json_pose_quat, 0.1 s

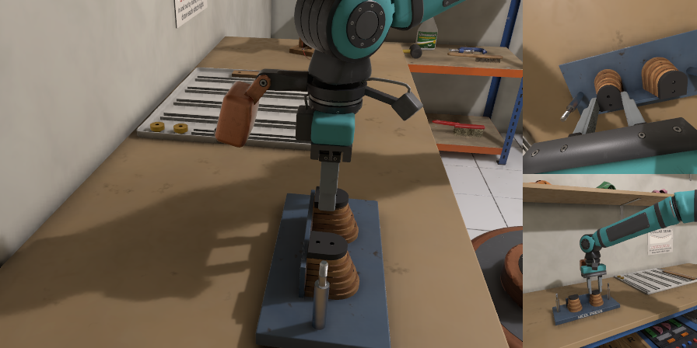R 601 402 884, 0 0 -100, -2 100 0, 40. Camera 589 957 1213, 16 -86 -48, -98 -18 1
{"arm": {"position": [0.601, 0.402, 0.884], "rotation": [0.002, 0.010, -1.000, 0.000], "gripper": 0.040}}

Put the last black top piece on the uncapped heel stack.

{"arm": {"position": [0.601, 0.402, 0.881], "gripper": 0.034}}
